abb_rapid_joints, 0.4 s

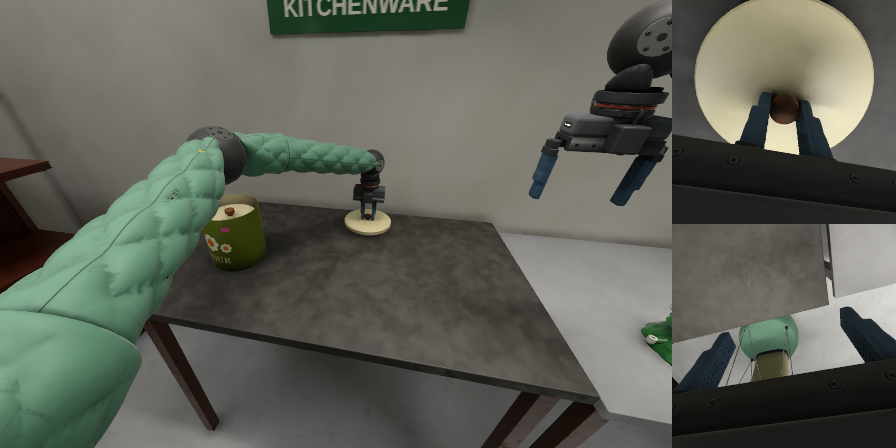R joints 123 59 -98 118 -66 100 -120, 622 -282 341, 0 0 -100, 0 -100 0, 110. L joints 101 18 -116 63 110 -75 39, 997 96 42, 0 0 -100, 0 -100 0, 27. Torso joints 537. Base. Camera 152 18 519, 83 20 -52, 23 -97 0
T_ROB_R: MoveAbsJ [123.4,58.7,-98.1,117.6,-65.6,100.0,-120.2], vmax, fine, tool0;
T_ROB_R: g_MoveTo 110.0;
T_ROB_L: MoveAbsJ [101.3,18.2,-116.2,62.5,110.5,-74.9,39.2], vmax, fine, tool0;
T_ROB_L: g_MoveTo 26.8;
Set_torso [537.1];
Set_base [0.0,0.0,0.0];

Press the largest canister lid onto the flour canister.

T_ROB_R: MoveAbsJ [123.3,58.7,-98.1,117.7,-65.6,100.0,-120.1], vmax, fine, tool0;
T_ROB_L: MoveAbsJ [106.5,20.7,-115.0,65.6,112.2,-79.3,39.4], vmax, fine, tool0;
T_ROB_L: g_MoveTo 0.0;
